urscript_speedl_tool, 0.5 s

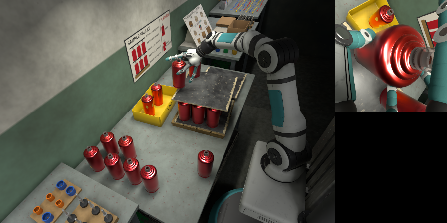R 27 637 1036, -68 70 20, 28 0 96, 75, tips 0 -50 146, 96 -31 142, 27 37 147, -23 34 146, -89 -29 145. Base. Camera 1040, -5 69 73, 100 8 0

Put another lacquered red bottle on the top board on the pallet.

speedl(in_tool([-0.101, 0.124, -0.022, -0.06, 0.00, 0.07]), a=5)
rq_move(157)
set_thumb([0.000, 0.000, 0.000])
set_index([0.000, 0.000, 0.000])
set_middle([0.000, 0.000, 0.000])
set_ring([0.000, 0.000, 0.000])
set_little([0.000, 0.000, 0.000])
set_base([0.000, 0.000, 0.000])
